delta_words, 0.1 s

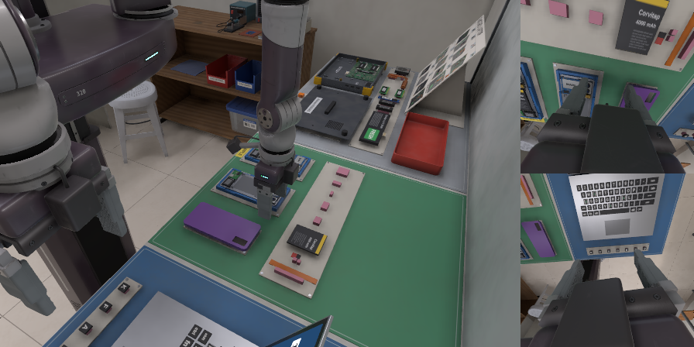R -186 296 214, 0 100 0, -37 0 -93, 94. L 40 507 524, 0 100 1, -46 0 -89, 68. Base. Camera 1362, 2 63 78, 100 -2 0

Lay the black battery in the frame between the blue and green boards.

R right 0 tipaway 0 L right 19 near 19 tipaway 0 B500500500
